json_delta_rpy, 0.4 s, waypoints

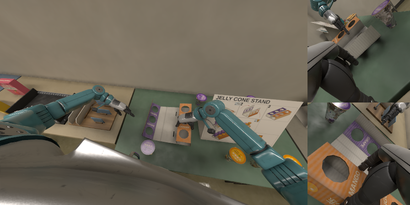R 403 -60 92, 1 -12 -99, -7 99 -12, 53, tips 14 -2 125, 15 87 128, 6 44 65. L 374 311 64, 2 -26 -97, -8 96 -26, 60, tips 16 4 125, 15 -98 126, 6 -43 75. Base. Head 19 53. Camera 110 24 666, 56 20 -80, 33 -94 0

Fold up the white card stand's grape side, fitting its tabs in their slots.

{"right": {"position": {"x": 0.3, "y": -2.9, "z": -2.4}, "rotation": {"roll": -1.0, "pitch": -0.1, "yaw": 0.0}, "grip": 0.39, "thumb": {"thumb_x": 1.1, "thumb_y": 30.2, "thumb_z": 1.0}, "index": {"index_x": 1.0, "index_y": -22.0, "index_z": 0.0}, "middle": {"middle_x": 0.0, "middle_y": 1.0, "middle_z": -2.0}}, "left": {"position": {"x": 0.1, "y": 0.0, "z": 0.0}, "rotation": {"roll": 0.1, "pitch": 0.1, "yaw": 0.0}, "grip": 0.62, "thumb": {"thumb_x": 0.1, "thumb_y": 0.0, "thumb_z": 0.0}, "index": {"index_x": 0.1, "index_y": 0.0, "index_z": 0.0}, "middle": {"middle_x": 0.0, "middle_y": 0.0, "middle_z": 0.3}}}
